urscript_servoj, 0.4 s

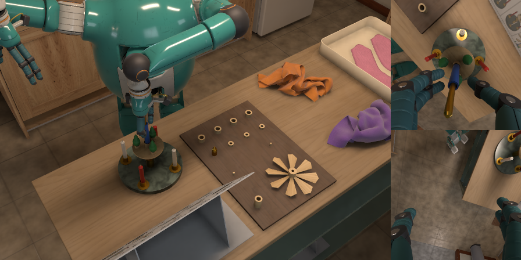R joints 135 96 -81 104 124 -115 -6, 351 -344 370, 0 0 -100, 64 77 0, 126, tips 0 -75 146, 12 74 147, -12 74 147. L joints 128 37 -92 82 -58 85 56, 462 -9 208, -6 0 -100, 98 -20 -6, 36, tips 0 27 145, 12 -26 147, -12 -26 147. Torso joints 459. Base. Camera 1303 39 1115, -66 8 -74, 12 99 0
servoj([2.3591, 1.6720, -1.4153, 1.8169, 2.1566, -2.0150, -0.1019]) # right
rq_move(0) # right
set_thumb([0.000, -0.075, 0.146]) # right
set_index([0.012, 0.074, 0.147]) # right
set_middle([-0.012, 0.074, 0.147]) # right
servoj([2.2351, 0.6495, -1.6144, 1.4344, -1.0184, 1.4807, 0.9692]) # left
rq_move(181) # left
set_thumb([0.000, 0.027, 0.145]) # left
set_index([0.012, -0.026, 0.147]) # left
set_middle([-0.012, -0.026, 0.147]) # left
set_torso([0.459])
set_base([0.000, 0.000, 0.0000])

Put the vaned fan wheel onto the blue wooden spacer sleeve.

servoj([2.2511, 0.6514, -1.6034, 1.4165, -1.0055, 1.5069, 0.9619]) # left
rq_move(175) # left
set_thumb([0.000, 0.029, 0.145]) # left
set_index([0.012, -0.029, 0.147]) # left
set_middle([-0.012, -0.028, 0.146]) # left
set_base([0.000, 0.000, -0.0001])
